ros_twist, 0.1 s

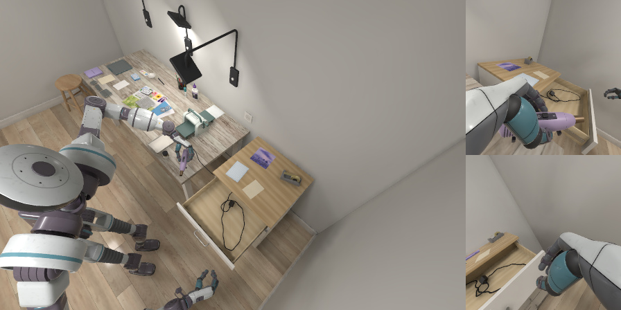R 627 -196 792, 17 82 -55, 98 -20 1, 14, tips 21 41 153, 30 75 155, 6 75 155. L 410 499 897, 2 -73 -68, -100 0 -3, 37, tips 21 -26 153, 30 -81 154, 6 -84 154. Camera 681 -316 2176, 5 56 -83, 100 0 6

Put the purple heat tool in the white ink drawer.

right_twist: {linear: {x: 0.000, y: -0.001, z: 0.000}, angular: {x: 0.00, y: 0.00, z: 0.00}}
right_gripper: {position: 0.014}
right_thumb: {thumb_x: 0.000, thumb_y: 0.000, thumb_z: 0.000}
right_index: {index_x: 0.000, index_y: 0.000, index_z: 0.000}
right_middle: {middle_x: 0.000, middle_y: 0.000, middle_z: 0.000}
left_twist: {linear: {x: 0.115, y: -0.205, z: 0.003}, angular: {x: -0.20, y: -0.20, z: 0.32}}
left_gripper: {position: 0.022}
left_thumb: {thumb_x: 0.000, thumb_y: 0.000, thumb_z: 0.000}
left_index: {index_x: 0.000, index_y: 0.000, index_z: 0.000}
left_middle: {middle_x: 0.000, middle_y: 0.000, middle_z: 0.000}
